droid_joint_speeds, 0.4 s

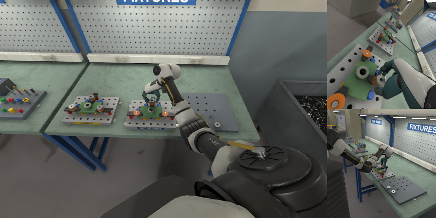R joints 36 15 76 43 -90 -51, 572 -262 950, 0 0 -100, 61 79 -1, 36, tips 15 21 125, 24 72 126, 6 72 125, -10 40 66, -22 39 60. Torso joints 437. Base. Head -30 50. Camera 60 -43 1535, 56 -32 -77, -50 -87 0

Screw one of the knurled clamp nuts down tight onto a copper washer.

[0.41, -0.04, -0.68, 0.11, -0.37, -1.02, 0.88, -0.002, -0.002, 0.000, 0.000, -0.017, 0.000, 0.000, -0.012, 0.000, 0.000, 0.000, 0.000, 0.000, 0.000, 0.000, 0.000, 0.000, 0.000, 0.000, 0.00, 0.00]
